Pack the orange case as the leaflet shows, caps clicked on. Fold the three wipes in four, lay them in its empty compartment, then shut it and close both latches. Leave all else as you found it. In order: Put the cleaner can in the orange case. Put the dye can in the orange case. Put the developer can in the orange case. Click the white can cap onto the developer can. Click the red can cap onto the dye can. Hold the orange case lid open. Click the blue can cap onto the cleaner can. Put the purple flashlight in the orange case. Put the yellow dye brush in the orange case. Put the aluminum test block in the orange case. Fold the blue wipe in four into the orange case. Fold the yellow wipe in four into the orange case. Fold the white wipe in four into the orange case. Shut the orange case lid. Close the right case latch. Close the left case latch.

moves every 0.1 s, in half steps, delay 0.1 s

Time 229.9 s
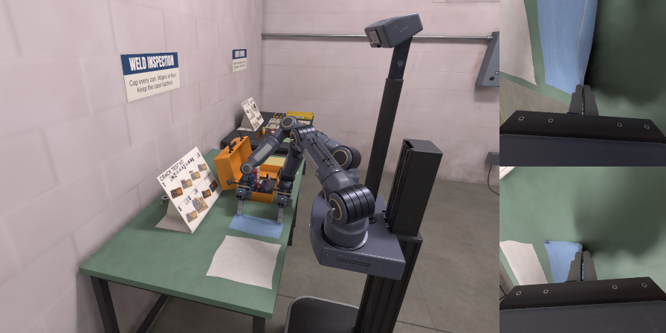C524 R486701547484586452527550582002e550599599 L535701531485587452526550582002e551586513

R502496501500500500515 L503496499500500500515
R504492501500500500528 L504492501500500500528
R503486503 L503488503
R503484503 L502484505
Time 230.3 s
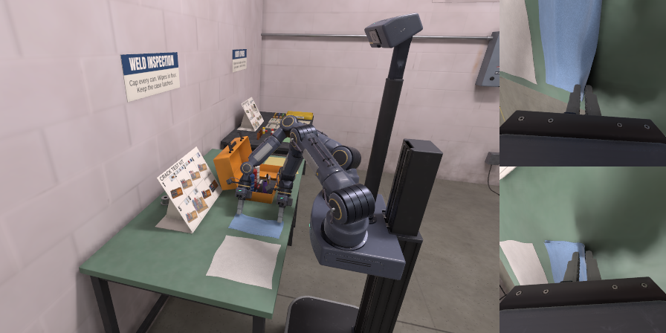C524 R486700548485586452527550582018e551599599 L536700532485587452526550582015e551586513

R504480508 L504480508
R507476511 L507476511
R508466513 L508468513
R506460513e520482509 L506462513
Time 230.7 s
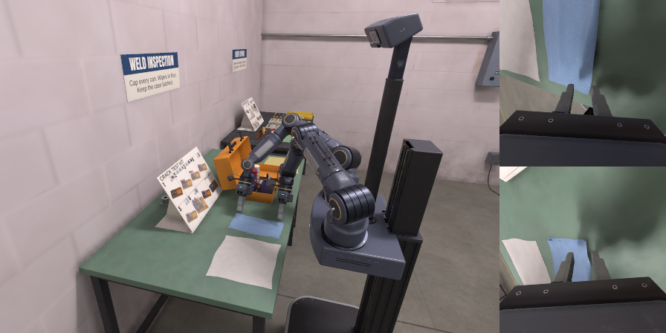C524 R487696550484586452527550582030e553596600 L536696534485587452526550582030e552584513

R504474508 L504472508
hold
R501498498
hold
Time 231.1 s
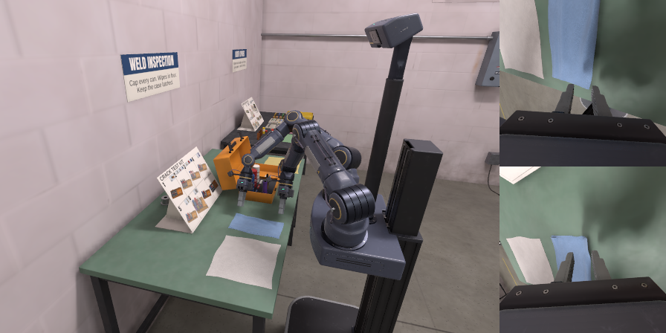C524 R488691552484586452527550582030e556593602 L537691536485587452526550582030e553581512

hold
hold
R508490501508488503503 L494492487505510498503
R513482505513478507505 L485486476509520493504
R513478505516476508500 L481482470512522491500
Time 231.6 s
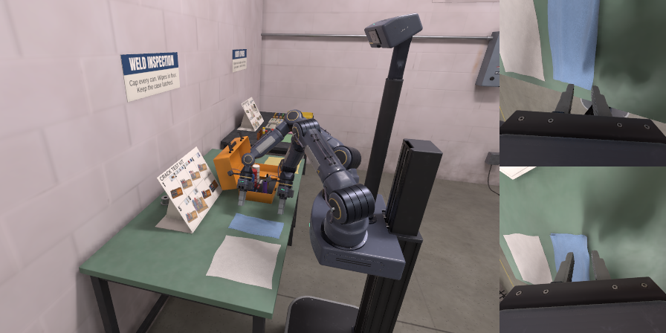C524 R489689553486588454521548585030e556592601 L536690534484588455532548582030e553580511

R513480505516476508508 L483482471511522493506
R513480507516474508500 L483482471511522493500
R514480507515474505500 L482482472511522493503
R513480505515476505500 L482482472511522493500
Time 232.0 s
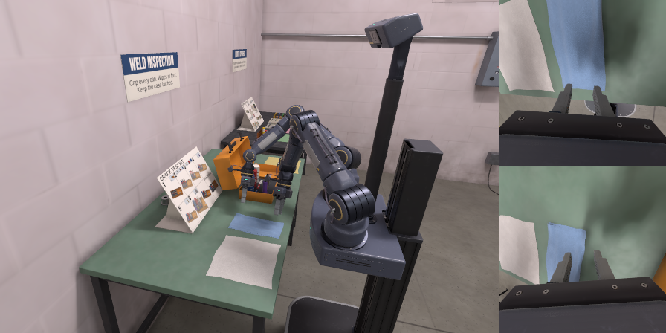C524 R491685554488592462501538593038e557585599 L532686528482592466548539579039e549570503

R513480507516476508504 L483482471510522491500
R513480505516474508500 L483482471510522491500
R513480505516474508503 L482482472511522493504
R514484503516476508500 L484484473511522493500
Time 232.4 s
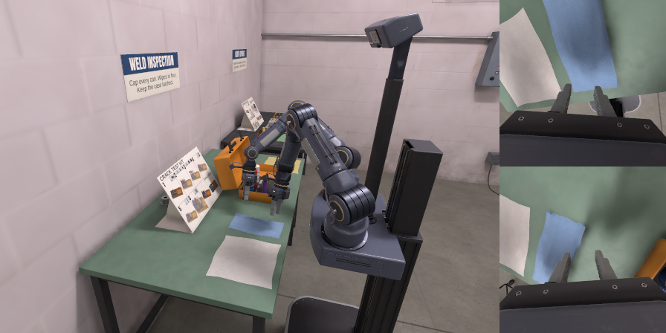C524 R493682556489595470484528595042e558579597 L528683523483595475561530573039e544563493

R515488499514476507500 L484484473511522493500
R515494493508472507500 L483486475512522491500
R517500489503472510500 L482492479512524491500
R519506483499472508500 L480498484508526494500
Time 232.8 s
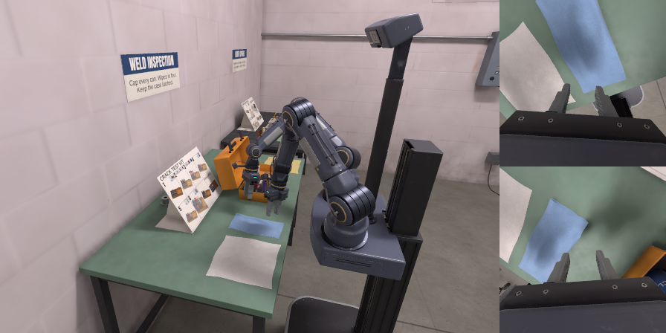C524 R497680556489597477461517591045e560575595 L524680517486598487576519562043e539557483

R520508480499470508500 L479500488506530496503
R518510479499470510500 L480506491504532495500
R518510479499470510500e507518517 L479510493504530495500
R520512480499472508500 L479512495504530495500
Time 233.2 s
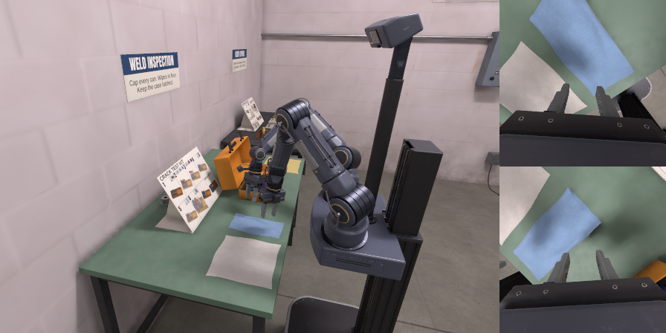C524 R501682552487596474441514579045e561577597 L519681515488599495589513544046e532557476

R520512480499472508500 L478512496504530495500
R519512477499470508500 L478512496506530496500
R521512478499470510500 L478512496506532494500
R520510480499472510500 L480512497504532495500
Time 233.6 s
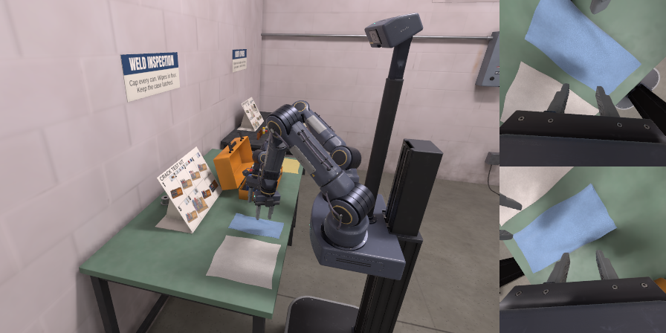C524 R505685548487595470424510564045e562580600 L514683515491600501597509522046e525560470

R520510480499470508500 L480514497504532495500
R520512480499470508500 L478512496504530495500
R521512478499470510500 L479512495506532496500
R518512479500472511500 L480512495506532496500
